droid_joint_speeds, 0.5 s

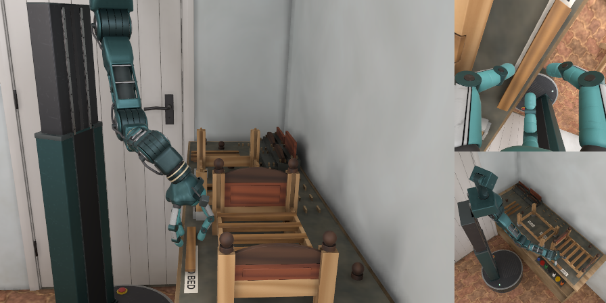R joints 47 31 68 37 -81 109, 475 -330 57, 5 -5 -100, -93 -37 -2, 51, tips 0 -34 153, 30 17 152, -29 17 152. Torso joints 770. Base. Camera 863 -1206 580, -30 91 -30, 95 32 2

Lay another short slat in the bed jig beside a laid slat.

[0.00, 0.11, -0.23, 0.00, 0.01, -0.01, 0.65, 0.000, 0.000, 0.000, 0.000, 0.000, 0.000, 0.000, 0.000, 0.000, 0.000, 0.000, 0.000, 0.000]
